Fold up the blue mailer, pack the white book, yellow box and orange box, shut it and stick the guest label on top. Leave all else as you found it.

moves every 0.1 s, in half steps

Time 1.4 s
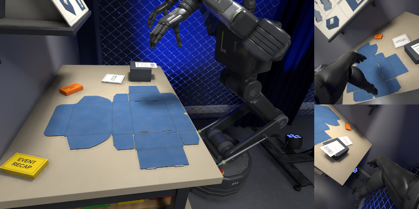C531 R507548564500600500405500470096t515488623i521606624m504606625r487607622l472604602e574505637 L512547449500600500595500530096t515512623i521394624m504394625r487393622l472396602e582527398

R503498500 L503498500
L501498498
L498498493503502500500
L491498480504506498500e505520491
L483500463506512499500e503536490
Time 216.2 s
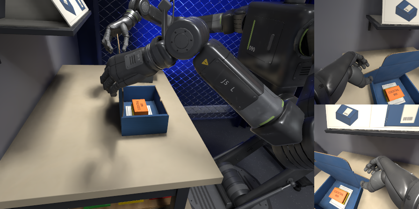C531 R465555444515576437403500477033t515523624i521571625m504571626r488571621l473574609e535543533 L481555371484576562596499527032t515477624i521429625m504429625r487429621l472427609e576558320

R512542463 L492542535
R508524478 L497524523
R505506491
hold
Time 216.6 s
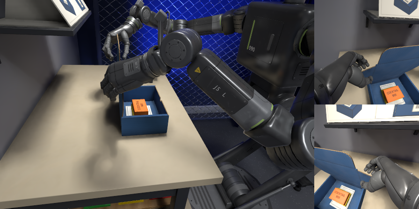C531 R466560440514576437402500478033t515523624i521571625m504571626r488571621l473574609e535546531 L480560374484576562596499527032t515477624i521429625m504429625r487429621l472427609e576561323

L503498500
R502498501
Rt500505500i500495500m500494500r500496500l500495500 Lt500496500i500505500m500505500r500505500l500505500
hold
Rt500505500i500495500m500494500r500496500 Li500505500r500505500l500505500
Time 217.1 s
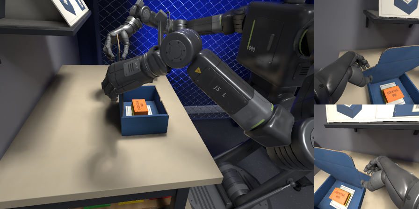C531 R466560440514576437402500478025t515527624i521566625m504566626r488568621l473570609e535546531 L480560374483576562596499527025t515473624i521433625m504433625r487433621l472431609e576561323

Rt500504500i500495500m500494500r500496500l500495500 Lt500497500i500505500m500505500r500505500l500505500
Rt500504500i500495500m500494500r500496500l500495500 Lt500497500i500505500m500505500r500505500l500505500
Rt500504500i500495500m500494500r500496500l500495500 Lt500497500i500505500m500505500r500505500l500505500
Rt500504500i500495500m500494500r500496500l500495500 Lt500496500i500505500m500505500r500505500l500505500
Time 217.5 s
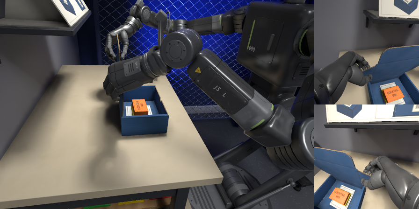C531 R466560440514576437402500478014t515531624i521561625m504559626r488564621l473564609e535546531 L480560374483576562596499527017t515470624i521439625m504438625r487439622l472437609e576561323

Rt500504500i500495500m500494500r500496500l500495500 Li500505500m500505500r500505500l500505500
Rt500504500i500495500m500494500r500496500l500495500 Lt500496500i500505500m500505500r500505500l500505500
Rt500504500i500494500m500494499r500496500l500495500 Lt500496500i500505500m500505500r500505500l501505500
Rt500505500i500494500m500495499r500496500l500495500 Lt499496500i500505500m500505500r500505500l501505500
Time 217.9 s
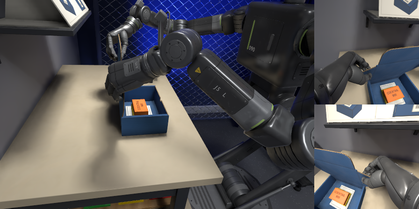C531 R466560440514576437402500478002t515536625i521554626m504552626r488558621l472557609e535546531 L480560374483576562596499527005t515465624i521446626m504445625r487446622l473443609e576561323

Rt500505500i500495500m500499499r500496500l500495500 Lt499496500i500506500m500505500r500505500l500505500
Rt500501500m500499500r500495500l500495500 Lt500496500m500504500l500504500
Rt500508497i500496498m500497499r500491500l500493500 Lt500496500m500503500
Rt501516494i499492496m501494498r500491500 Lt501496499i499504498m500501499r500504500l500504500
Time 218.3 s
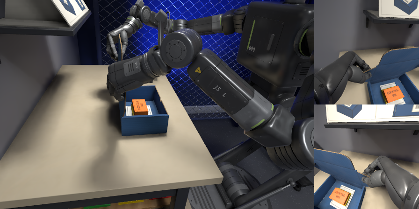C531 R466560440514577437402500478000t515537624i521551625m504552626r487551622l472550610e535546531 L480560374483576562596499527000t515464625i521449626m504448626r487449622l472448609e576561323

Rt502522491i499489495m501493497 Lt501488496i499508497m500503498r500505500l500504500
Rr501497498 Lt502480492i499511495m501505497r501503499
Ri499489496m500494497r501496498 Lt502479491i499512495r501504498
Lt502479492i499513495m501506498r501505498
Ri499488495r500498499 Lr501504498
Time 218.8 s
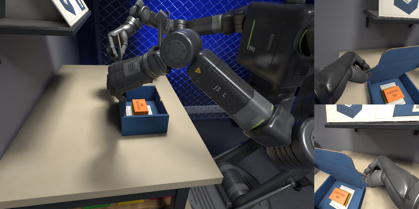C531 R466560440514577437402500478000t515538624i520551626m504551625r488549622l472549609e535546531 L480560374483576562596499527000t515462624i522449626m505449625r487451622l472451609e576561323

Rr500497499
Lt502479491m500504497r501504498
hold
hold
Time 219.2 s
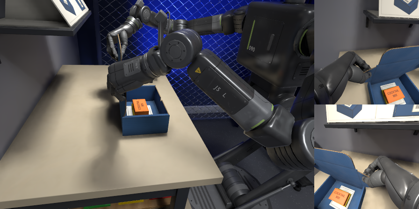C531 R466560440514577437402500478000t515538624i519551625m504551625r487549622l472549609e535546531 L480560374483576562596499527000t516463624i523450626m505450625r487451622l472451609e576561323

R506498502500510500500 L506496502500492500500
R510498503500524500500 L512496502501480498500
R517498504500534500500 L517498504501470498500
R520500504498536499500i501489495r501496498 L517498504501466498500
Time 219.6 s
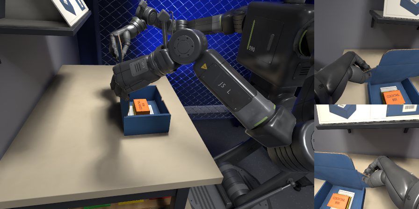C531 R468560440503577436400499495000t515538624i519551625m504551625r487550622l472549609e536546533 L482560375475576560591498541000t516463624i523451625m505450625r487450622l472451609e577562323

R519500502498536499500 L516498505503464500500
R517500501497536497500 L516500505504466501500
R517500498497538497500i498491496 L517500508504466501500i497511495m500504498l501501499
R518500499494538498500 L517500508504466501500
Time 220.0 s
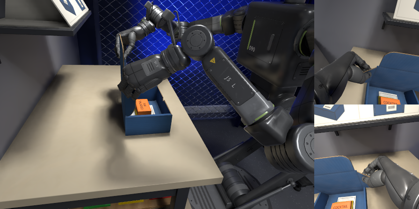C531 R470560441487575436402500521000t515538624i522551625m504551625r487550622l472549609e537548533 L484560376460575553579498562000t515463624i523451625m504450625r487450622l472451609e577565325

R518502499494534498500e497510487 L517500508507466501500e493512518
R518502499491532498500e497510487 L517500508509470502500
R517502498491530498500 L514500508507474503500
R517504498491526498500 L514502508506476502500
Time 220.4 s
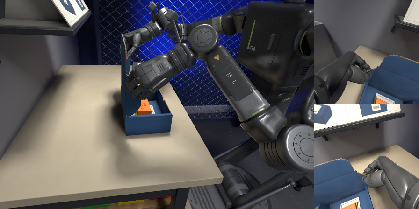C531 R473560440473572436409502541000t515538624i520551625m504551625r487550622l472549609e537551531 L486560377449572547564496576000t515463624i523451625m504450625r487450622l472451609e576568328

R518504497493524499500 L515502510507478503500
R518506497491522498500 L514504511509480502500t501478491m500503499r501505497l501500500
R517506495490522500500 L512504510510480503500
R517506495490522500500 L512504510509480505500
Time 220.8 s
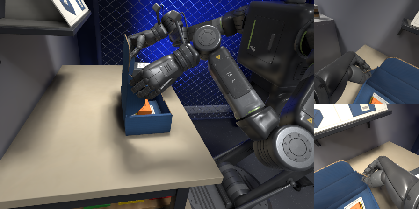C531 R476561440461568437418505557000t515537624i520550625m504550625r487550622l472549609e536555526 L489561378439567542551493586000t515463624i523451625m504450625r487450621l473451609e576572333

R515506494490522500500 L511504512509480505500
R515506494490520497500 L511504512509480502500
R515508494490520497500 L510504513509480502500
R513508493490520497500 L510506513509480502500
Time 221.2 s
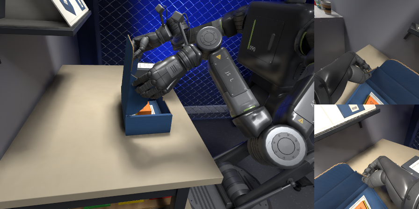C531 R478561439454564439426509566000t515537624i520550625m504550625r487549622l472549609e536558523 L491561380433564537540489591000t515463624i523451625m504450625r487451621l473451609e575575337

R515508491490522497500e494514472 L510506513510480503500e492510522
R515508491490522497500e493512471 L508506512510480503500
R513508490490520497500 L507506513510480503500
R513508490488520498500 L507506513512482502500
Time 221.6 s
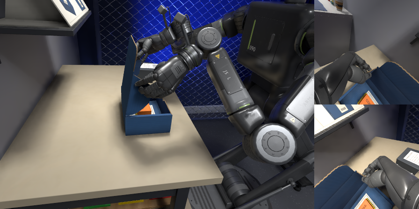C531 R481562439445561442437515576000t515537624i520551625m504551625r487549622l472549609e534561517 L493562381426560531527483595000t515464624i523451625m504450625r487451621l473451609e573577342

R513510490487520497500 L506506515512482502500
R512510489487520497500 L506506515512482504500
R512510489487520497500 L506508515512482504500
R510510488486518499500 L506508515512482504500
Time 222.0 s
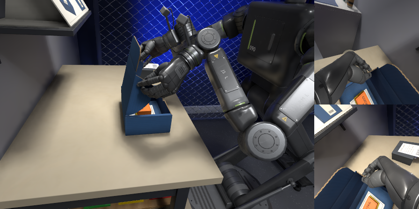C531 R483562438436556447449522583000t515536625i520550625m504551625r487549622l472549609e534564511 L494563383421556525514477596000t515464624i523451625m504449625r487450621l473451609e572580347

R513514490487514500500t501523491i500492497m500494498r501496498 L509510515511488506500
R522520495490506502500 L517518514507496508500
R528526497493498505500 L524524514504502508500
R530532498494496508500e531536515 L526528513501504508500
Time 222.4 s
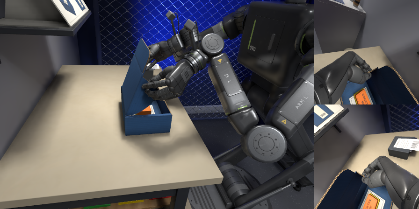C531 R487565438431550447453525585000t515537624i522551625m503552626r487551622l472549609e537568510 L498565384416550522510475596000t514464624i523451625m504448626r487449622l473451609e575583349

R527534499495496509500e541546510 L526532513500504510500t503476491l499499500
R525538497495496509500e546552506 L523534513500504510500
R523538498497496507500t503523491i499493497m501492496r501494497e551550507 L521538512501504508500e551530500
R519540495497494507500e552548509 L517540511501504508500e555532506
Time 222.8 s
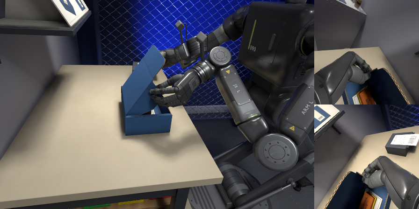C531 R493571439427541445450523584000t514537624i522551625m503553627r487551622l472549609e548580513 L504571386411541522513477596000t513464624i523451625m504448626r486449622l472450609e587590348

R517542495497494507500e555546508 L515540510501504508500
R515542497497496507500e556544510 L514540508499506507500e551522495
R513534497499496504500e546532506 L509534508499506504500t506476491m500506497r502508496e543518501
R505522494 L502522507
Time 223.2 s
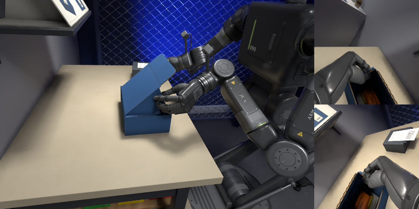C531 R496576440425536444448521583000t514537624i522551625m503553627r487550622l472549609e556586514 L507576386409536522515479597000t513464624i523451625m504448626r487449622l472450609e594593348

L498510506501504498500
R498508493500496497500t504522491i498491497m502491495r502494497 L493506505
hold
hold
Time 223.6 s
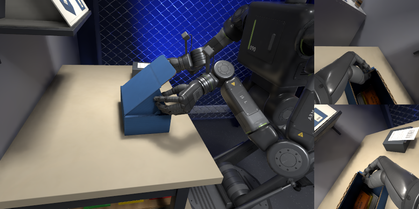C531 R496576439425536444448521583000t515537624i521552626m505553626r488550622l472549609e557586514 L507576386409536522515479596000t513464624i523450625m503448626r487449622l472450609e595593348

hold
Lt505481494i498509497m501505498r501505498
Lt502494498i499503499m500502499r500502499
L496504505t500501500i500499500m500499500r500499500
Lt500501500i500499500m500498500r500498500l500498500
R497504495 L496504502500502497500t500502500i500498500m500497500r500497500l500497500
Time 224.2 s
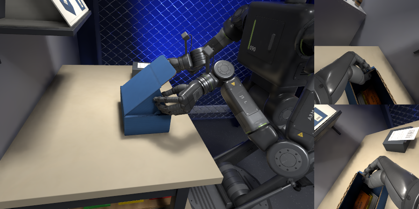C531 R496576439425536444448521583000t515537624i521552626m505553626r488550622l472549609e557586514 L507576387410536523516478596004t514466625i523448626m504446626r487448622l472450609e595593348

L496502502t500502500i500498500m500497500r500497500l500496500
Lt500505500i501491501m500493500r500496499l499493500
Lt501509499i500489498m500491498r500486500l500484500
Lt501513500i499481498m500487499r500477500l499484501
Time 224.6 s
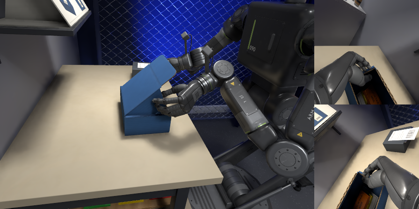C531 R496576439425536444448521583000t515537624i521552626m505552626r488550622l472549609e557586514 L506577387410537523516478596018t514473624i524439625m504439625r487439622l472438609e595593348

Lt501516500i497483499m500482500r502478499l500483501
Lt501518500i498480500m500482501r501483500l500481501
Lt500519500i499482501m500480501r501486500l500482500
Lt500519500i500482500m500482500r500484500l500480497
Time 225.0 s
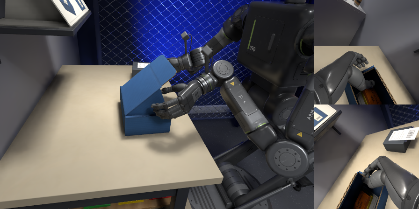C531 R496576439425536444448521583000t515537624i521552626m505552626r488550622l472549609e556586514 L506577387410537523516478596063t515494625i522415625m503416626r488415622l471415610e595593348

Lt500515500i500482500m500481499r500482500l501483495
Lt500511500l501488495
Lt500505500m501492500
Rt504522492m500490495r501496498 Lt500501500
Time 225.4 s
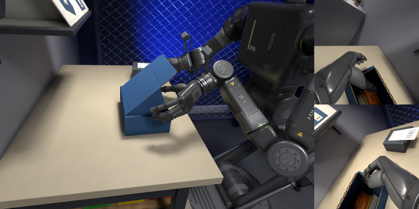C531 R496576439425536444448521583000t515537624i521552626m505552626r488550622l472549609e556586514 L506577387410537523516478596092t515508624i522400625m504400625r488400622l473403606e595593348

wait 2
Ll499496498
L501498498
hold
L505496497
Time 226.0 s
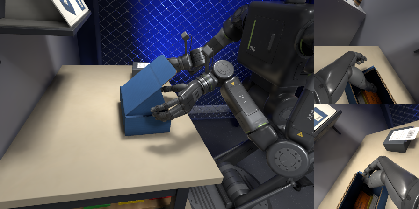C531 R496576439425536444448521583000t515537624i521552626m504552626r488550622l472549609e557586514 L507576387410537523516478596091t515506625i522400625m504399625r488400622l473402606e595593348

L523486493
L543476488500502500500e532514505
L541476484501506498500e536512500
L527482486501512496500
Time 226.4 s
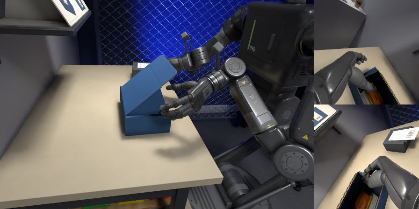C531 R496576439425536444448521583000t515537624i521552626m504552626r488550622l472549609e556586514 L514573385411538526519478596092t515506625i522400625m504399625r488400622l473402606e600595348

L504490485501520493500
L487500484500528490500
L477504484500534490500
L475502483503538490500e511458429
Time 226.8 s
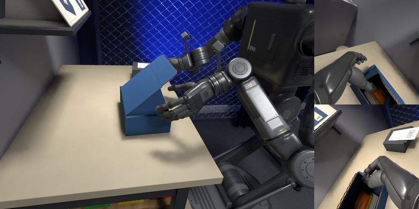C531 R496576439425536444448521583000t515537624i521552626m504552626r488550622l472549609e556586514 L512573382421543544537476590092t515506625i522400625m504399625r488400622l473402606e603591338

L478500482503538490500e512452428
L479498481503538490500e512450430
L482498481503538490500e512448435
L482498481503538490500e508446439
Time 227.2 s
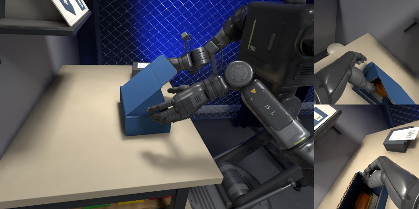C531 R496576439425536444448521583000t515537624i521552626m504552626r488550622l472549609e557586514 L508573379439547564557470576091t515506625i522400625m504399625r488400622l473402606e605581324

L481496482503538490500
L477496484503538490500
L474494484505538491500
L472494487505538491500
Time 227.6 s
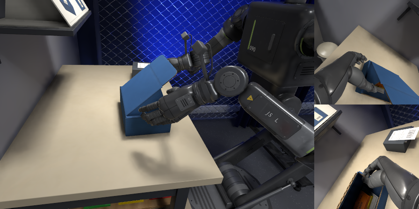C531 R496576439425536444448521583000t515537624i521552626m504552626r488550622l472549609e556586514 L504572376462548579573464557091t515506625i522400625m504399625r488400622l473402606e604571315

L468494492503536490500
L464494497502538488500
L460494501502538488500
L455494508500538490500
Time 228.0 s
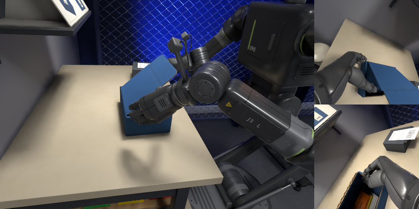C531 R496576439425536444448521583000t515537624i521552626m504552626r488550622l472549609e556586514 L496571376491549587584456533091t515506625i522400625m504399625r488400622l473402606e591565316

L450496521499538489500
L447498534499538489500
L444504550497536487500
L443512564497536487500
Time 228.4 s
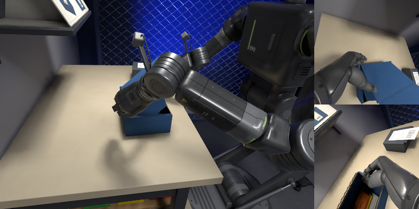C531 R496576439425536444448521583000t515537624i521552626m504552626r488550622l472549609e556586514 L487572383516549586585450513091t515506625i522400625m504399625r488400622l473402606e576562323

Rt505522491i500492496m500490494 L448518574497532487500
L459524573497526487500
L476528558498518490500
L492530545498510493500
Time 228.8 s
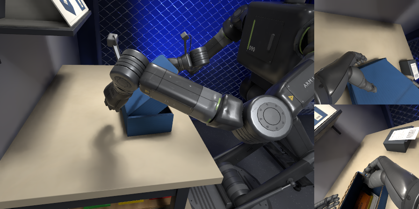C531 R495577439425536444448521583000t516537624i522552625m503552625r488550621l472549609e556586514 L481577397535547581582443498091t515506625i522400625m504399625r488400622l473402606e560558338

L507530529500504497500
L515526517
L512516507500500500500
hold
